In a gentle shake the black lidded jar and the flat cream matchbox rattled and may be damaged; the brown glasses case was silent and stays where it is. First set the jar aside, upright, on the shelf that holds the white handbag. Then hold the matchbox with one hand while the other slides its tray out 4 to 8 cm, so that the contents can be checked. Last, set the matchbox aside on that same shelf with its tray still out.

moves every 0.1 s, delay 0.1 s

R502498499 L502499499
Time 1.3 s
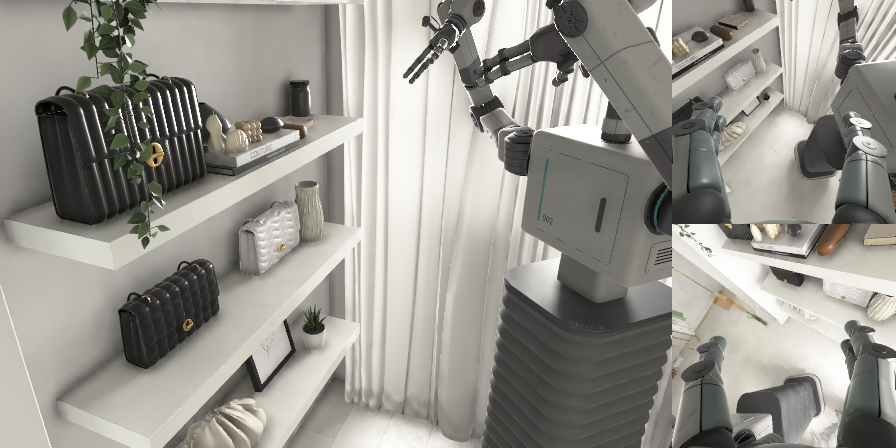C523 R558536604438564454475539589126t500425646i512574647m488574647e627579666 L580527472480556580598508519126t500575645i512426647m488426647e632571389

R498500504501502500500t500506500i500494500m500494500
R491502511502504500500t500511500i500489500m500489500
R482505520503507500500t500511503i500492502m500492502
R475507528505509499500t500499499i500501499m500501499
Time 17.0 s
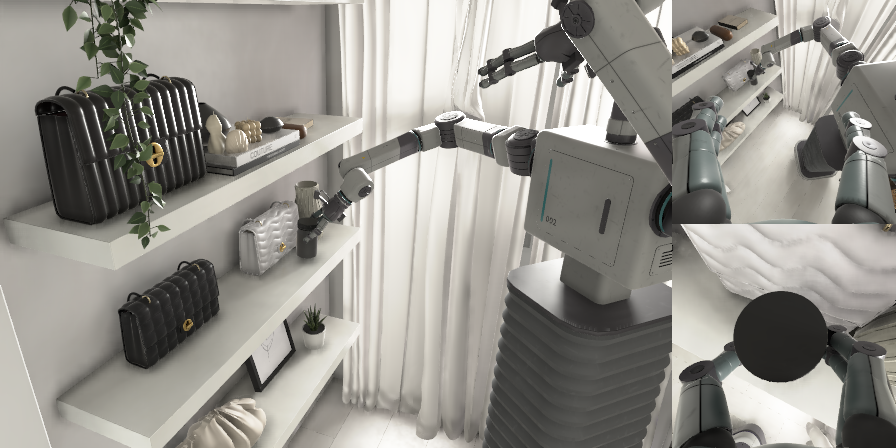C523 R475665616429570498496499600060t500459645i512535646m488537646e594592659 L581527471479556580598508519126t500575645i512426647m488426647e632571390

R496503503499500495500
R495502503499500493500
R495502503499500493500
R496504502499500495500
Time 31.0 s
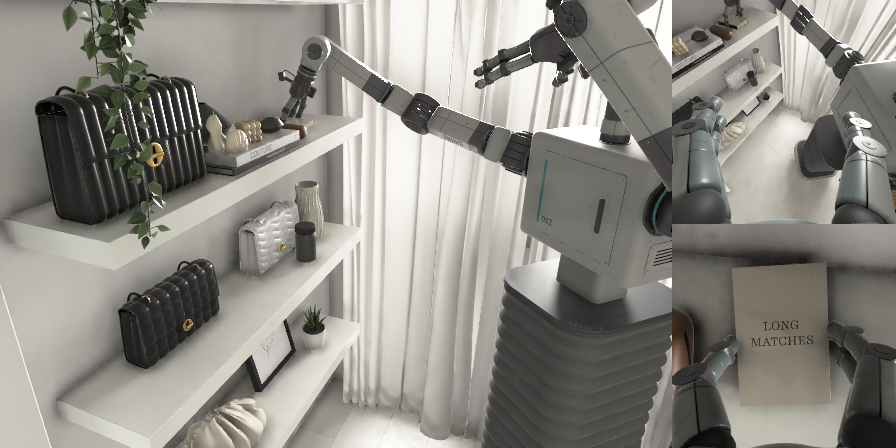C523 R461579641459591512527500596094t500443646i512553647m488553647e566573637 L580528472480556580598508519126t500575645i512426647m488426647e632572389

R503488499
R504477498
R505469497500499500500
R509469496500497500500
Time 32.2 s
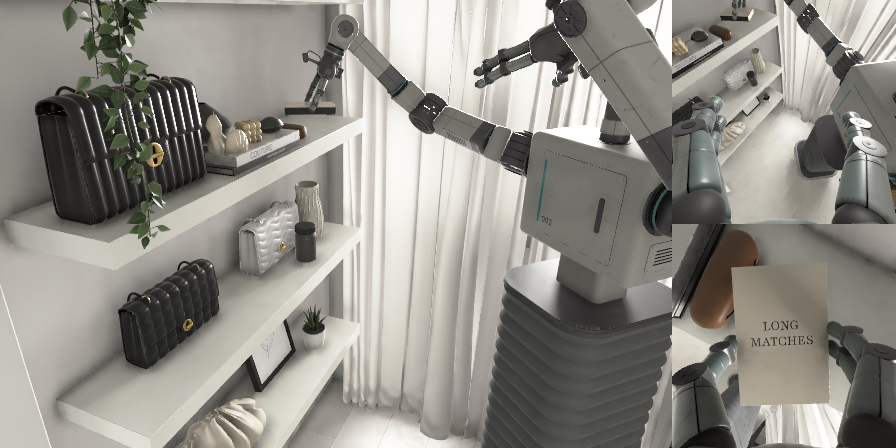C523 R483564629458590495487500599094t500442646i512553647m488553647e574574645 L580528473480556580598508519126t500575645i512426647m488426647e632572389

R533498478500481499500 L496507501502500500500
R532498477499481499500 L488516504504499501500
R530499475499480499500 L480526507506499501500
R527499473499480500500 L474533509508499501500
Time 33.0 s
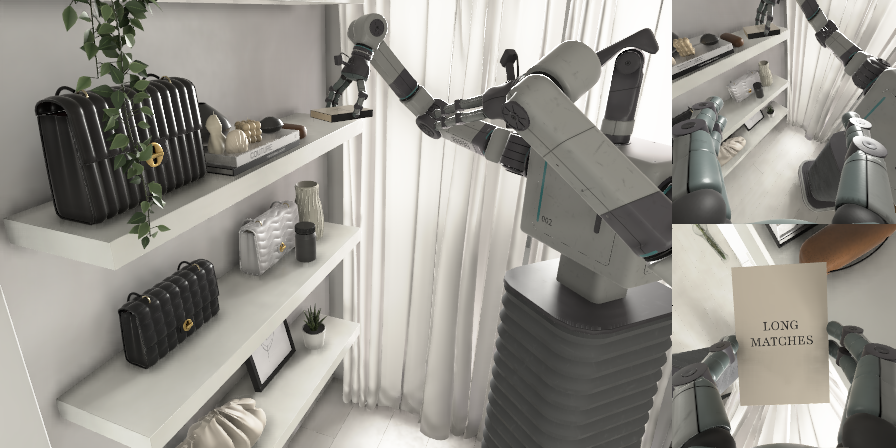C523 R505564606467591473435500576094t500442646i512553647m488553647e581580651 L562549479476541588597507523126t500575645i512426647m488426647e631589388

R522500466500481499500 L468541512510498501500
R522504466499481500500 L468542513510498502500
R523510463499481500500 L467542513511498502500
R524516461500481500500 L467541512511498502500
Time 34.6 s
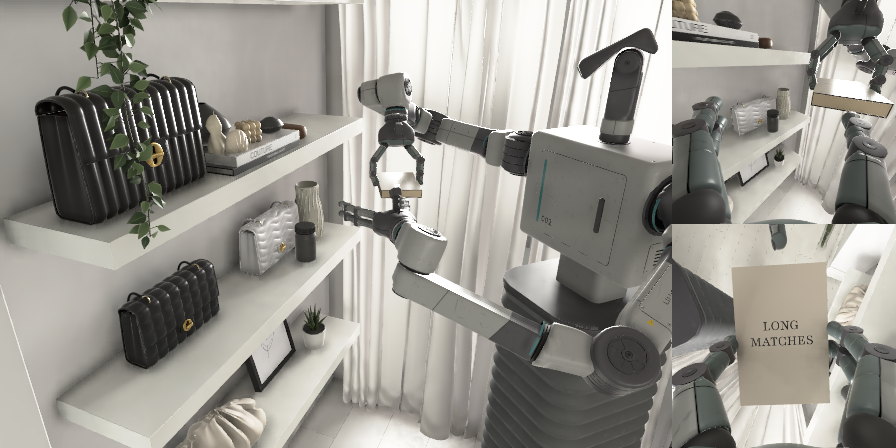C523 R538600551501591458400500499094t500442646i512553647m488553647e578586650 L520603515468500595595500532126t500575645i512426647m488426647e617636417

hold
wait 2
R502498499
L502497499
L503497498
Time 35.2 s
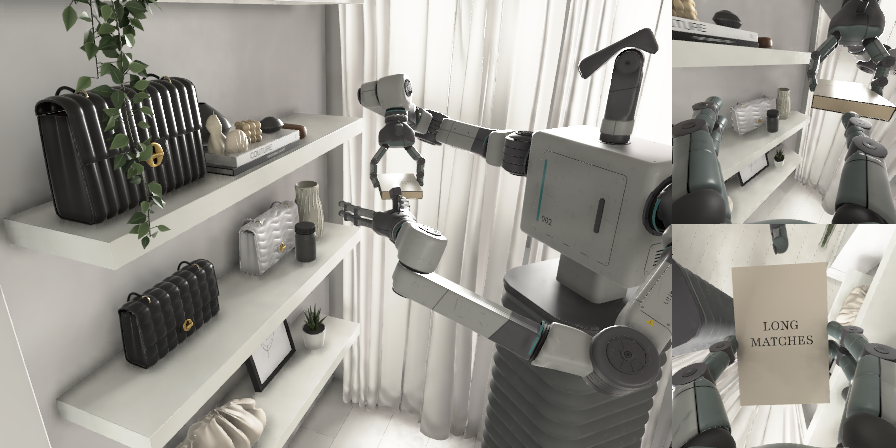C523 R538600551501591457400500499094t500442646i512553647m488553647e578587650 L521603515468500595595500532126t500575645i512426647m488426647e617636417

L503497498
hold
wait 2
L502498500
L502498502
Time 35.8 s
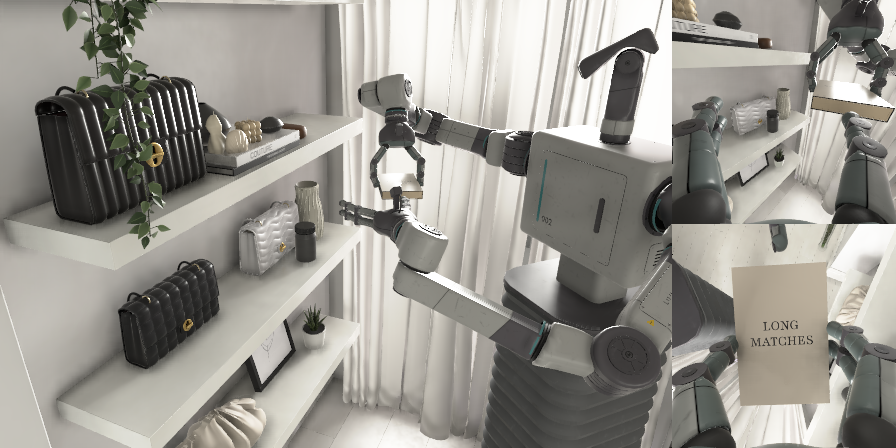C523 R538600551501591457400500499094t500442646i512553647m488553647e578587650 L521602515468500595595500532126t500575645i512426647m488426647e617636417

L502498504
L502499505
L502499506500501500500
L502498506
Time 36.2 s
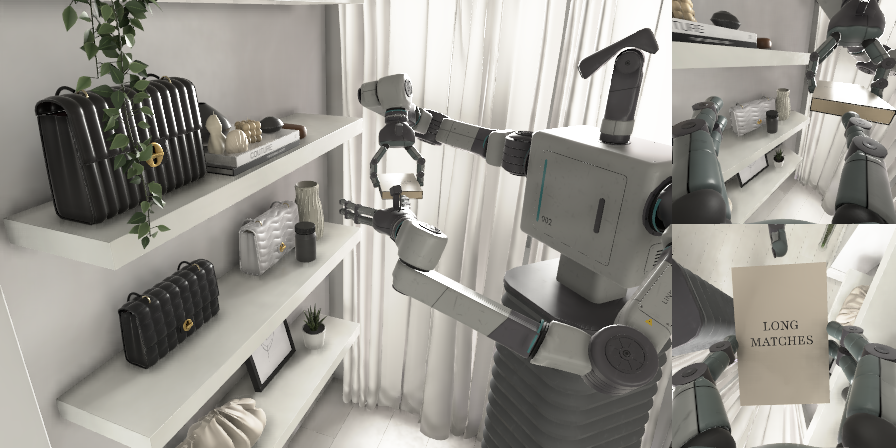C523 R538600551501591457400500499094t500442646i512553647m488553647e578587650 L521602516468500595595500532126t500575645i512426647m488426647e617636418

L502498505
L502498504
L502498505
L502498505
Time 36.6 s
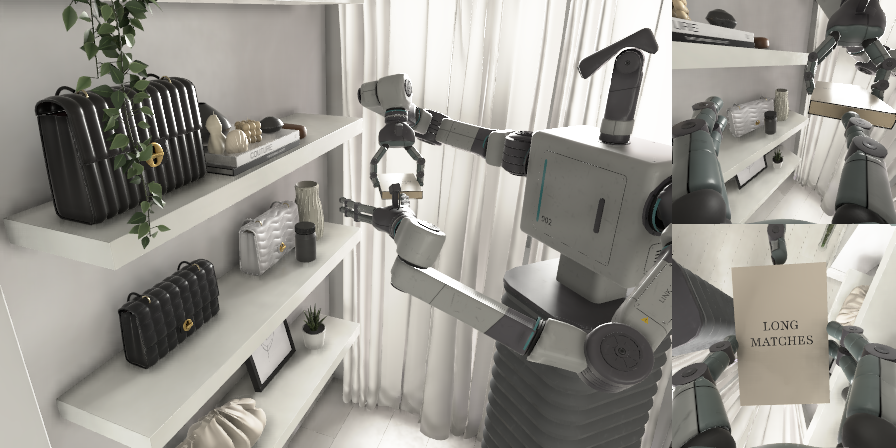C523 R538600551501591457400500499094t500442646i512553647m488553647e578587650 L521602519469500595595500531126t500575645i512426647m488426647e616636419

L502499505
L502499505
L502498505
L501498505
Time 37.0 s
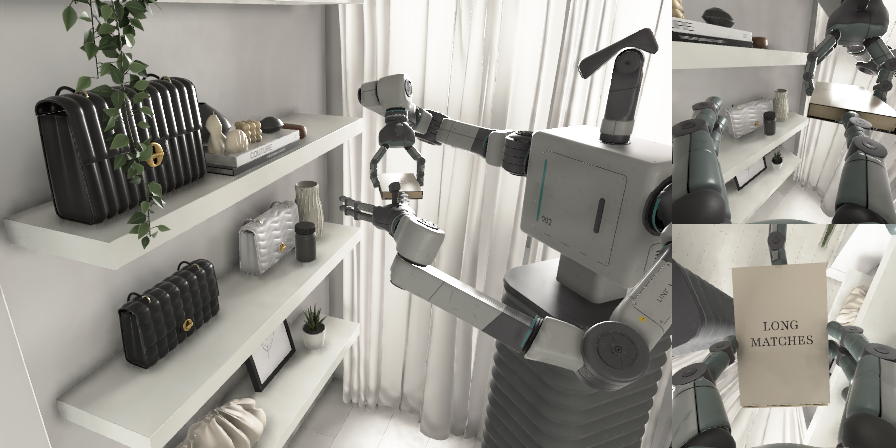C523 R538600551501591458400500499094t500442646i512553647m488553647e578587650 L521602522469500595595500531126t500575645i512426647m488426647e615636420

L501498505
L502499505
L502499505
L502498506
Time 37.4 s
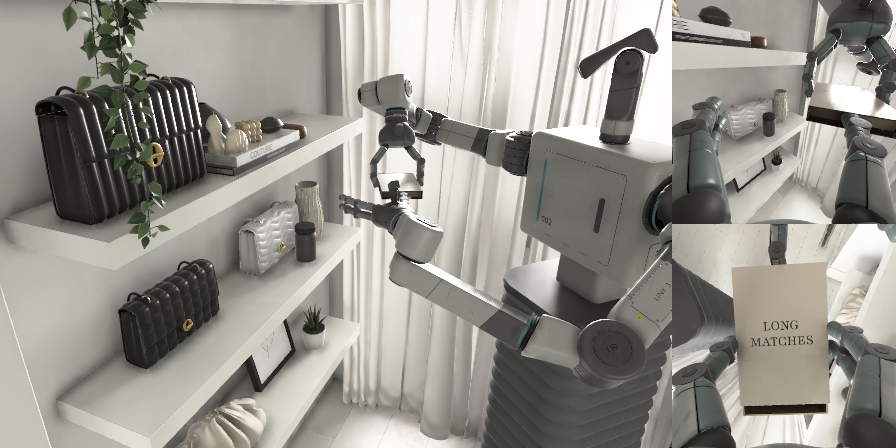C523 R538600551501591457400500499094t500442646i512553647m488553647e578587650 L521602524469500595595500531126t500575645i512426647m488426647e614636421

L502498505
L502498505
L502499505
L501499506
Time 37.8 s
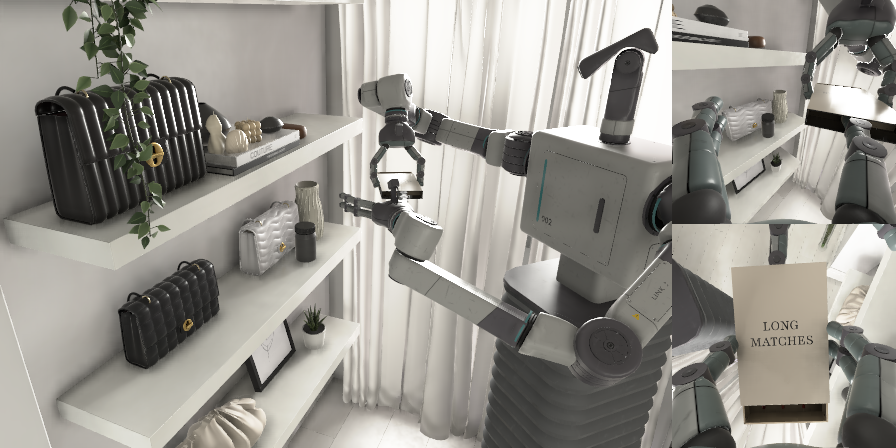C523 R538600551501591457400500499094t500442646i512553647m488553647e578587650 L521602527469500595595500531126t500575645i512426647m488426647e613636422

L501499505
L502498505
L502498506
L502498506
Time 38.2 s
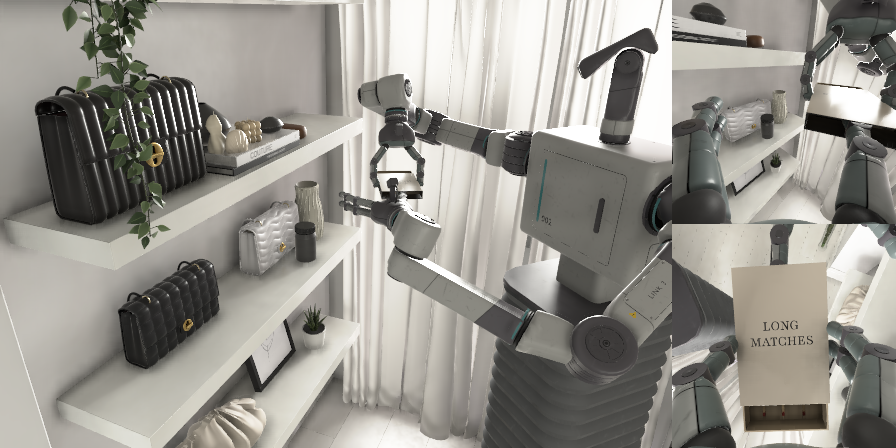C523 R538600551501591458400500499094t500442646i512553647m488553647e578587650 L521602529469500595595500531126t500575645i512426647m488426647e612636424

L502498506
L502498506
L502498506
L502499506
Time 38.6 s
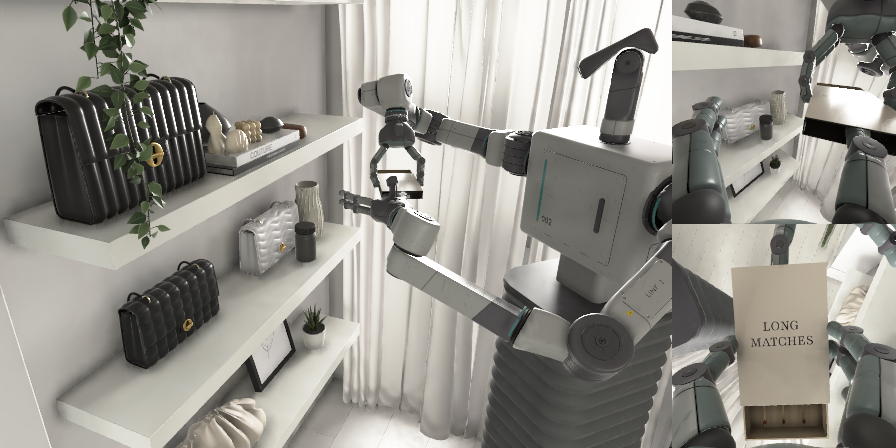C523 R538600551501591458400500499094t500442646i512553647m488553647e578587650 L521602532469500595595500531126t500575645i512426647m488426647e611635425

L502499506
hold
L501498502
Lt500499500
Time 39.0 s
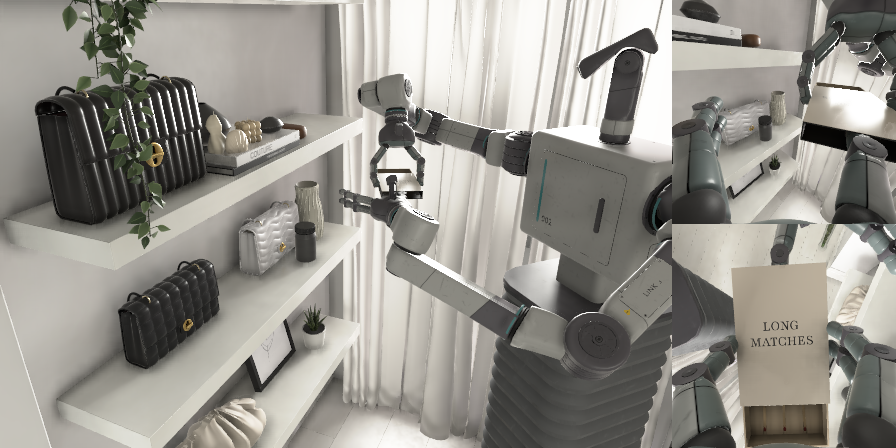C523 R538600551501591458400500499094t500442646i512553647m488553647e578587650 L521602533469500595595500531126t500575645i512426647m488426647e611635426

hold
Lt500499501
L502498495t500499501
L502498487
L502499480
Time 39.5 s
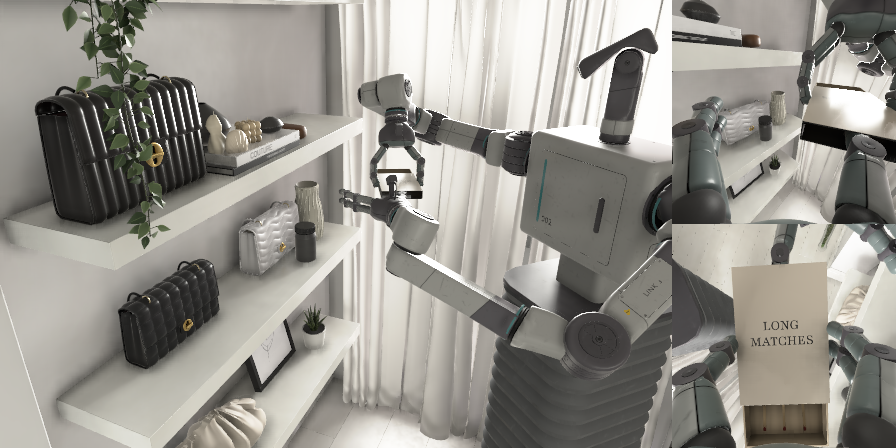C523 R538600551500590457400500499094t500442646i512553647m488553647e578587650 L521602533469500595595500531126t500575646i512426647m488426647e611635426

L502499476
Rm500489500 L502498476
L502498477e505498489
L502498478
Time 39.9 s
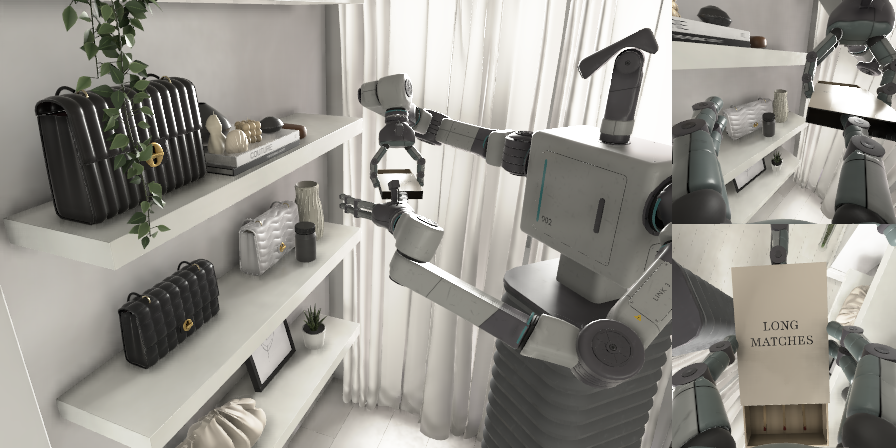C523 R538600550500591458400500499094t500442646i512553647m488553647e578587650 L521602523468500595595500532126t500574646i512426647m488426647e614636422

L503498477t500501499
R498504500500501500500 L507496472
R494513500500502500500 L511494465
R489525500500504500500 L514492457
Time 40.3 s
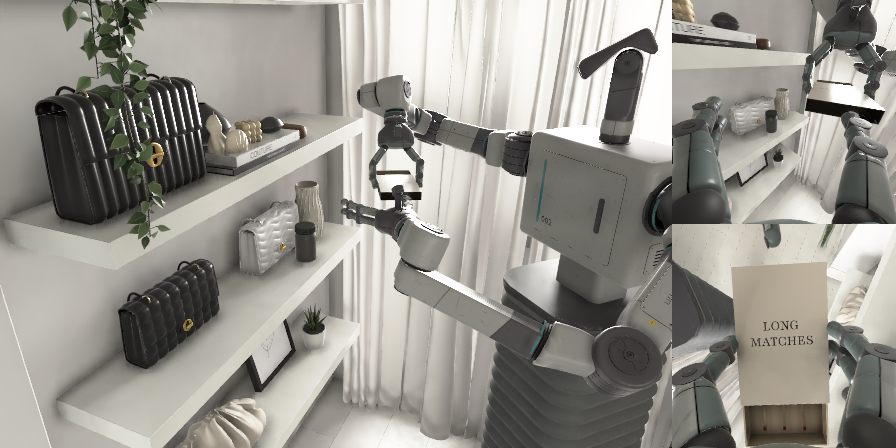C523 R537602551500590457400500500094t500442646i512553647m488553647e578587650 L523601513468500595595500532126t500575645i512426647m488426647e617636416

R484534500500506500500 L516491451
R480542502500508500500 L516491450
R478545502500509500500 L514492456
R477547502500509501500 L511493465e515495484
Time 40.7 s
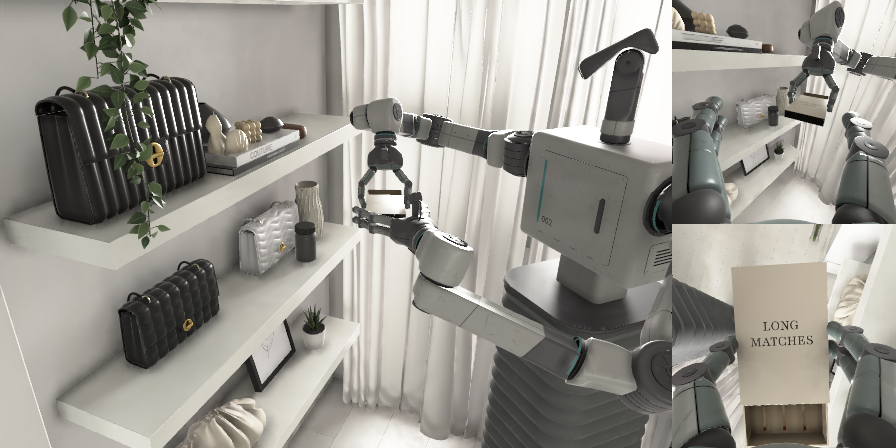C523 R529617551497590457400501509094t500442646i512553647m488553647e580590652 L528598493468500595595500532126t500575645i512426647m488426647e626635406

R476548502500509501500 L509494475
R477547503500509500500 L506496486
R477548502500509500500 L503498493
R477547502500509501500e492506494
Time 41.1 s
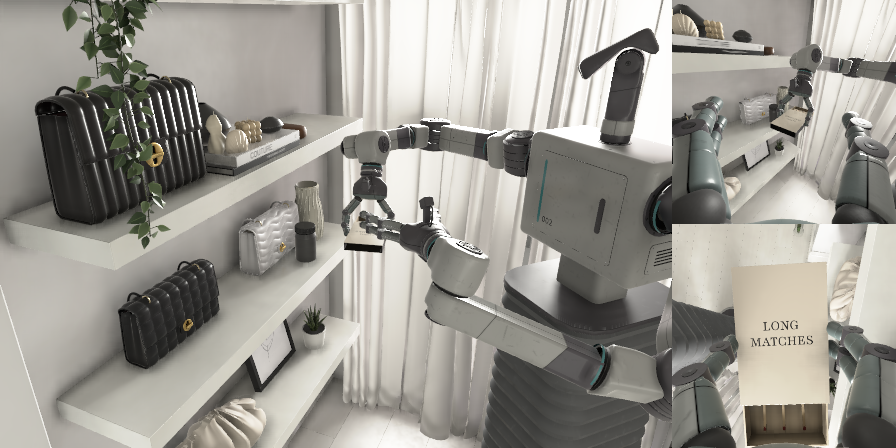C523 R518639553491591458403501522094t500442646i512553647m488553647e580593652 L531597483468500595595500532126t500575645i512426647m488426647e632634401

R475547502500509501500
R472543502500509501500
R468541502501510500500
R464533503501510501500
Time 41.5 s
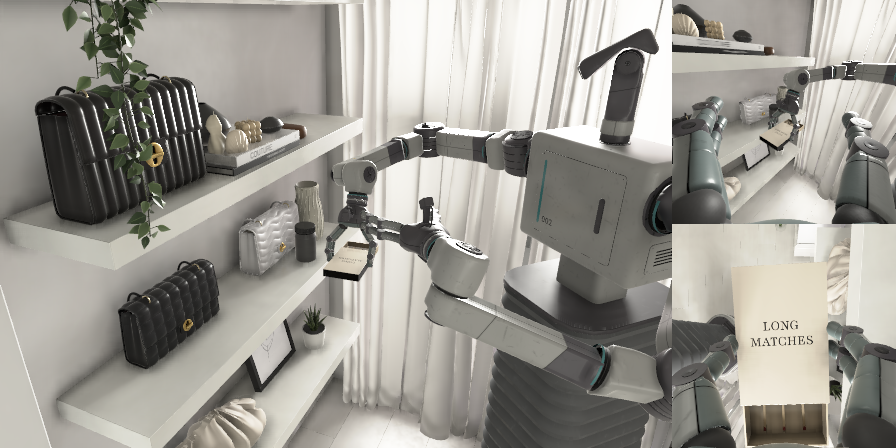C523 R506659554486591460406501535094t500442646i512553647m488553647e576596649 L531597483469500595595500531126t500575645i512426647m488426647e632634401

R463527503500510501500
R461521503500510501500
R460514503500510500500
R458509503500510500500
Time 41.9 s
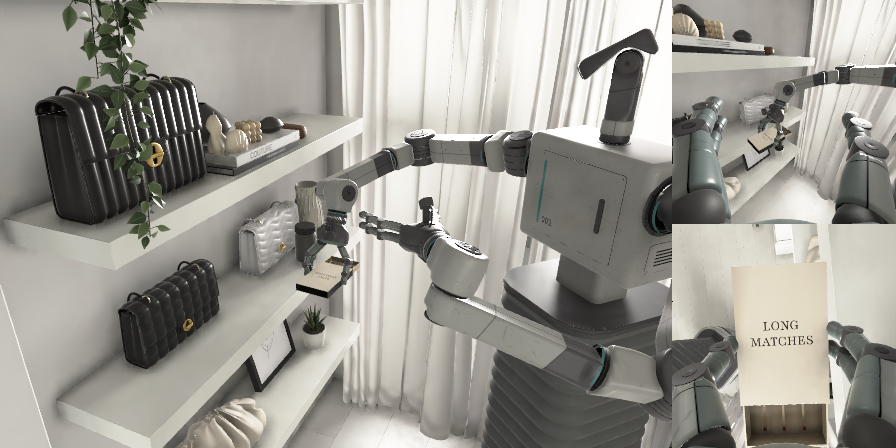C523 R489671555480591463413500548094t500442646i512553647m488553647e569601642 L531597483469500595595500531126t500575645i512426647m488426647e632634401

R457505503500509501500
R457503502500509501500e480504473
R457501503500509501500
R456500503501509501500
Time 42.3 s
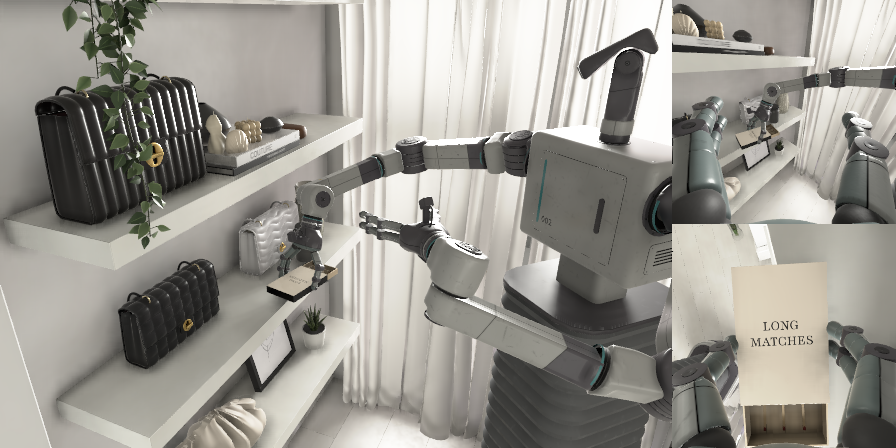C523 R469674557476591466420501560094t500442646i512553647m488553647e561604631 L531597483469500595595500531126t500575645i512426647m488426647e632634401

R456501503501509501500
R456501502500509501500
R456502503500509501500
R460502503501508501500
